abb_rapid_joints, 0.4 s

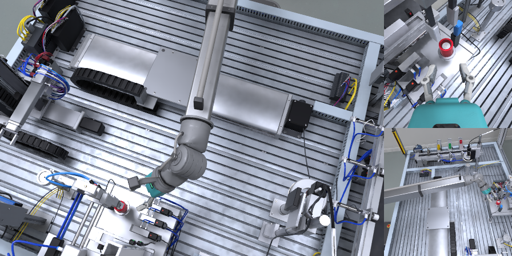R joints 81 290 290 -45 -63 65, 100 -1155 993, -56 -54 -63, -70 71 1, 44. Torso joints 615. Camera 312 -1224 1877, -15 32 -94, 94 35 -3
MoveAbsJ [81.4,290.5,290.5,-45.4,-63.0,65.5], vmax, fine, tool0;
g_MoveTo 43.8;
Set_torso [615.5];

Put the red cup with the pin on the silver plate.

MoveAbsJ [82.8,301.2,301.2,-44.9,-62.0,64.3], vmax, fine, tool0;
